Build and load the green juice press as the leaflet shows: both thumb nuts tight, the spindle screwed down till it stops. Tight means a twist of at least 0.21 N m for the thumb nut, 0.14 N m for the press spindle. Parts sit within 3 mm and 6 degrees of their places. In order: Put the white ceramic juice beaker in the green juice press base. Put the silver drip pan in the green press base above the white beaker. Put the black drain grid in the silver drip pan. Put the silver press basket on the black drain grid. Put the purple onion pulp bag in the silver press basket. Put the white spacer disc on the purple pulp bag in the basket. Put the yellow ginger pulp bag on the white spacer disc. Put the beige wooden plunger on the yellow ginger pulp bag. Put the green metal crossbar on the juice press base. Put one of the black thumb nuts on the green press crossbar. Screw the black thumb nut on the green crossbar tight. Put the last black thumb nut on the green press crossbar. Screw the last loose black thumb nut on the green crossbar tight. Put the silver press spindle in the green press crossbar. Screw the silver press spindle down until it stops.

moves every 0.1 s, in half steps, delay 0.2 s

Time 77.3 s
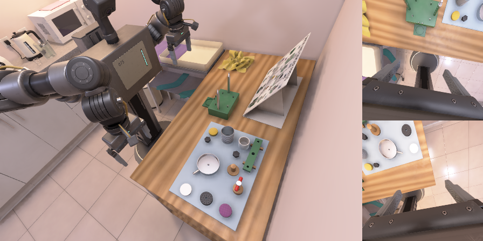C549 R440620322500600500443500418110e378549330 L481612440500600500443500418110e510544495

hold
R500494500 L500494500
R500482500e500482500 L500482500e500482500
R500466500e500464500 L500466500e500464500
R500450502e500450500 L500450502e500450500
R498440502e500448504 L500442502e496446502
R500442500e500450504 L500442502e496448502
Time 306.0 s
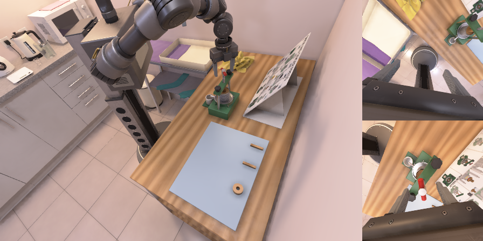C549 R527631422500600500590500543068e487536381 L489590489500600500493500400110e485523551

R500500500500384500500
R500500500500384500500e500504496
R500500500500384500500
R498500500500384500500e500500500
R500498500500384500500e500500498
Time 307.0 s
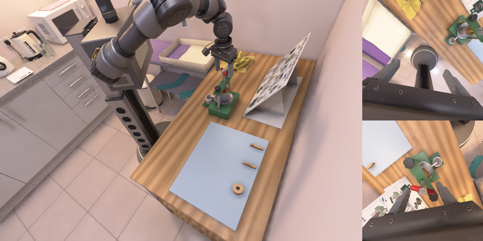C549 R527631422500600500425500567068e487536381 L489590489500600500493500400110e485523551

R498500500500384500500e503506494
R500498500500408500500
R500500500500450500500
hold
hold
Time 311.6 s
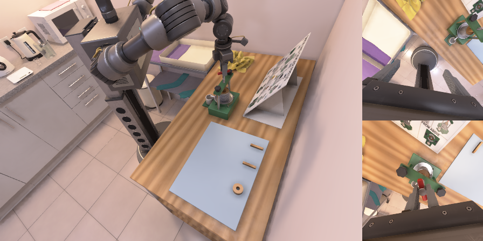C549 R527632422500600500517500402030e490545375 L489590489500600500493500400110e485523551

hold
hold
R500498500500492500500
R500498500500456500500
R500500500500416500500
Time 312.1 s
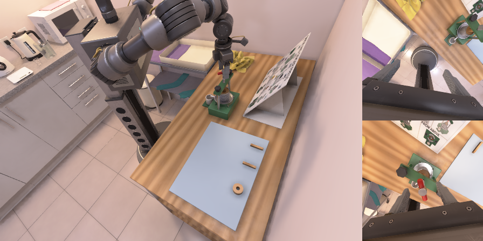C549 R527632422500600500519500402068e490545375 L489590489500600500493500400110e485523551

R498500500500390500500
R498500500500386500500e491476513
R500500500500384500500
R500498500500384500500
R500500500500386500500
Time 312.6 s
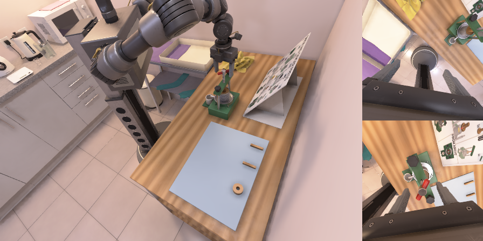C549 R527632422500600500586500449068e489541378 L489590489500600500493500400110e485523551

R500498500500386500500e491476515
R500500500500384500500
R500498500500384500500e495490506
R498500500500384500500
R500500500500384500500e500502498
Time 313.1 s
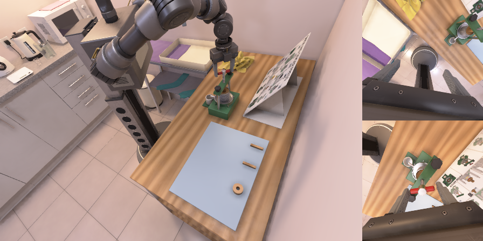C549 R527632422500600500590500543068e487536380 L489590489500600500493500400110e485523551

R500500500500384500500
R500500500500384500500e498498500
R500500500500384500500e500500498
R500500500500384500500
R500500500500384500500e500502496
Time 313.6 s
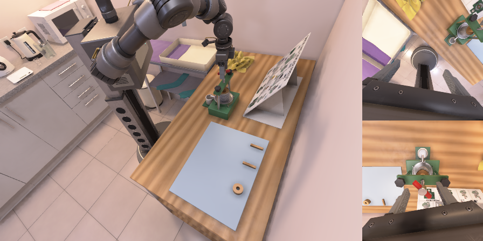C549 R527632422500600500514500599068e487536381 L489590489500600500493500400110e485523551

R500500500500384500500
R500500500500386500500e500504496
R500498500500386500500
R498500500500384500500e500502496
R500500500500384500500
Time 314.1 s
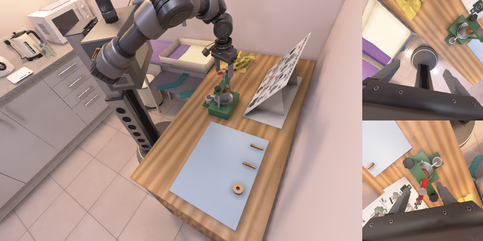C549 R527632422500600500426500567068e487536381 L489590489500600500493500400110e485523551

R500500500500384502500e502504496
R500498500500392502500
R500500500500428500500e502504496
R500500500500468500500
hold
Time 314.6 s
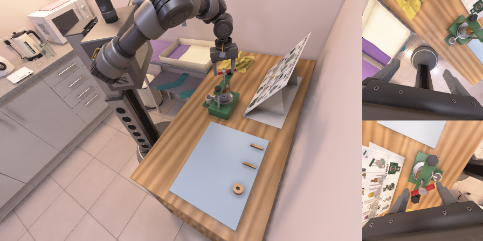C549 R527632422500600500401500485068e487536381 L489590489500600500493500400110e485523551

R500500500500500500482
hold
hold
hold
R500500500500508500500
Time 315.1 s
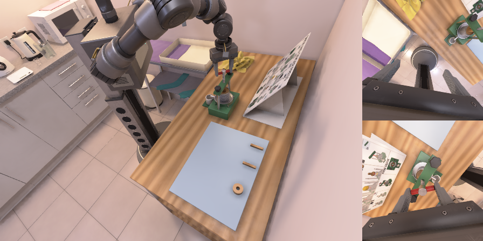C549 R527632422500600500402500482058e487536380 L489590489500600500493500400110e485523551

R500500500500544500500
R500500500500584500490
R500500500500608500500
R500500500500614500500
R500500500500616498500
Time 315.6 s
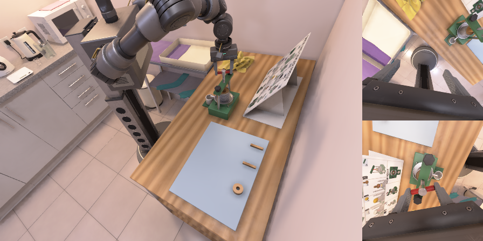C549 R527632422500600500404500528057e488539379 L489590489500600500493500400110e485523551

R500500500500616498500
R500500500500616498500e507518491
R500500500500616500500
R500500500500614500500
R500500500500614500500e500502500
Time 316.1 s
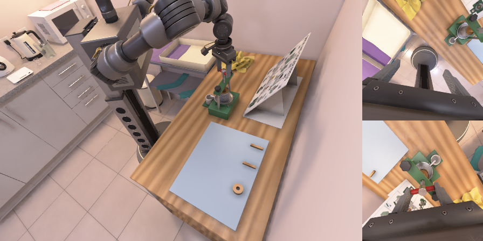C549 R527632422500600500471500596057e490544376 L489590489500600500493500400110e485523551

R500500500500614500500
R500500500498616500500e498492504
R500500500500616500500e500494504
R500500500500614500500
R500500500498614500500e500498504
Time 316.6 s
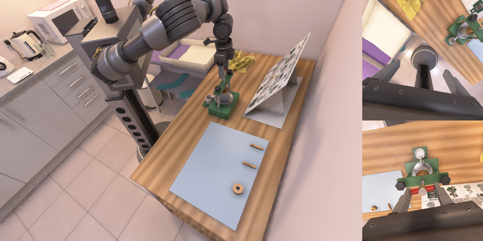C549 R527632422500600500563500578057e490545375 L489590489500600500493500400110e485523551

R500500500500614500500
R500500500500616500500e500500502
R500500500500616500500e500496504
R500500500500616500500
R500500500500616500500e500500502
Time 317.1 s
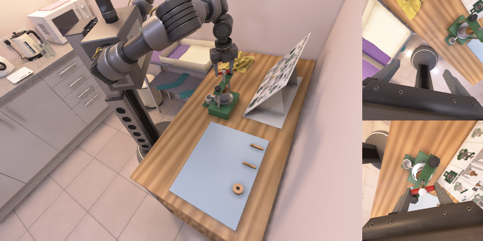C549 R527633422500600500600500492057e491545375 L489590489500600500493500400110e485523551

R500500500500616500500e500498502
R500500500500616500500
R500500500500616500500e500498502
R500500500500608500500
R500500500500572500500
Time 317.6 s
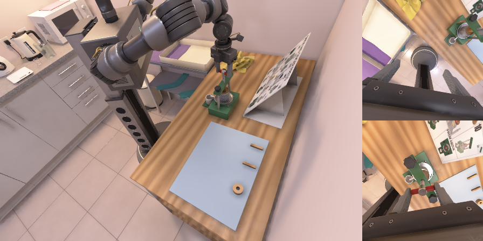C549 R527633422500600500548500412057e491546375 L489590489500600500493500400110e485523551

hold
R500500500500506500500
hold
hold
R500500500500500500514
R500500500500500500511
